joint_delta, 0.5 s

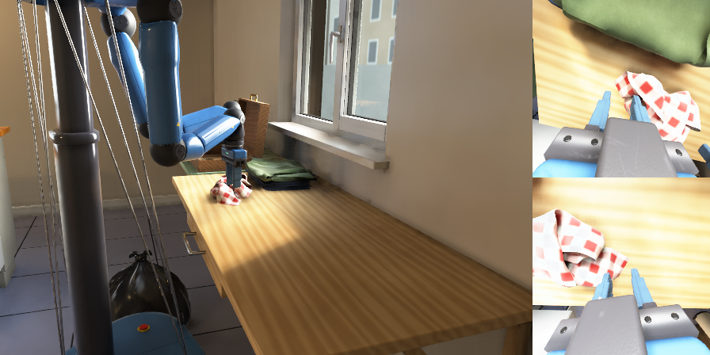R joints -26 -4 112 0 -107 27, 369 -72 881, 0 0 -100, -1 -100 0, 36. L joints -7 9 97 0 -106 3, 486 165 885, 0 0 -100, -8 -100 0, 37. Torso joints 746. Base. Camera -298 -1332 1264, 52 82 -25, 85 -53 2

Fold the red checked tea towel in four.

R500498482500520493500 L495501477500522508500 B500500500
